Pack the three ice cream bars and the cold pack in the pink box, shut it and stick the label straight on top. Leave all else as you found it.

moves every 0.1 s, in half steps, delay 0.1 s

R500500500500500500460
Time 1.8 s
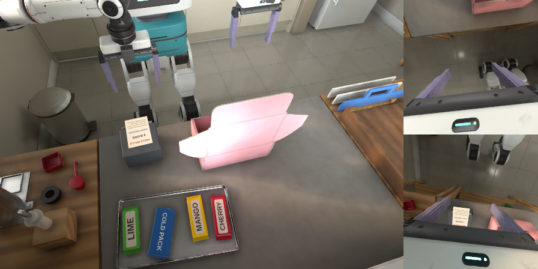C556 R449638391500600500596500528128e375581399 L545630438499600500404500472128e573559507

R488500470500506500460
R470502422500516500460
R458502389500524500500
R454502381500528500460
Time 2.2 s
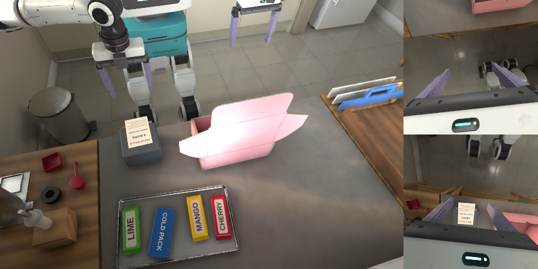C556 R444638376500600501598500518088e373582399 L545630438500600500404500472128e573559507

R454500381499528502470
R456502382497528500500
R457502381497526500500
R457502381497524500500
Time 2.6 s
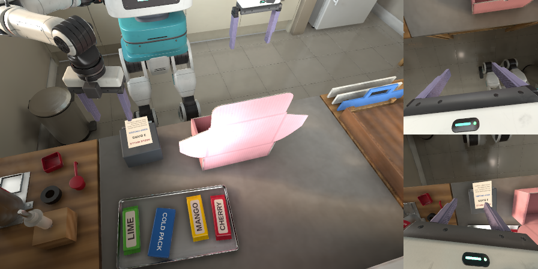C556 R434638351500600501600500497061e377584397 L545630438500600500404500472128e574559507

R468500412497516500500
R484500462
hold
hold
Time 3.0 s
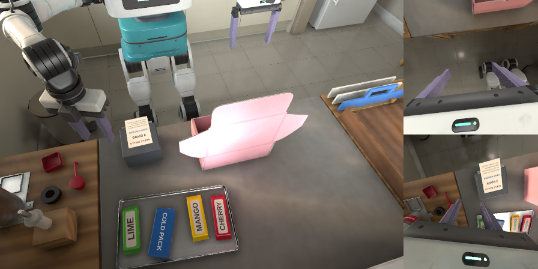C556 R430638340500600501600500490058e383584396 L545630438500600500404500472128e573559507

R501500498
hold
R501500498500502500500 B501500501
B509500507
B522500518
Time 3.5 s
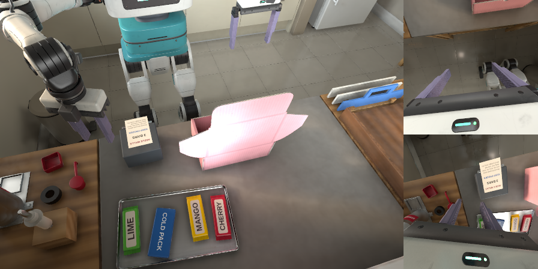C556 R430638339500600500599500490058e384584395 L545630438500600500404500471128e574559507

B536501530
R504502498 B547502539
L503502500 B555502545
R503500500 B559502549
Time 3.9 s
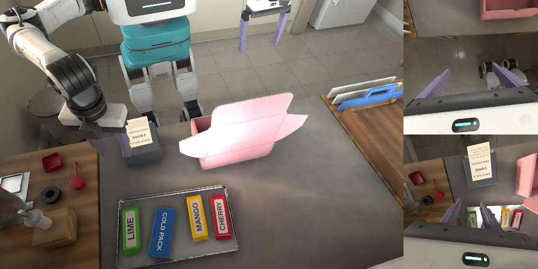C556 R452638323500600500600500499058e403584370 L556630432500600500407500462128e579559503

B559503549
R500500500500498500500 B555503546
B548502540
B538501532
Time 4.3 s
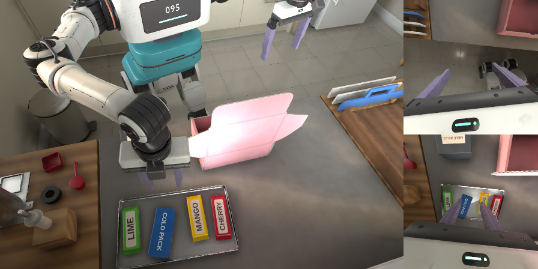C556 R487638302500600500599500515058e430584343 L574630425499600500414499449128e586559499

B525501521
B510500509
R496498502 L497498500
hold
